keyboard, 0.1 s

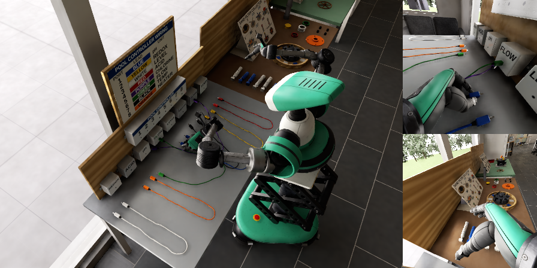R 288 1090 1437, -60 71 36, 52 0 85, 96, tips 15 -12 123, 21 106 124, 4 106 125, -13 107 122, -28 104 102. L -97 1337 956, -57 77 29, 46 0 89, 3, tips 15 -32 124, 16 -57 126, 7 -44 65, -10 -41 58, -21 -40 53. Base. Camera 1353, 0 79 61, 100 0 0

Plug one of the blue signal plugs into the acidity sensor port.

L> d1 r16 x3 middle 0 -1 0
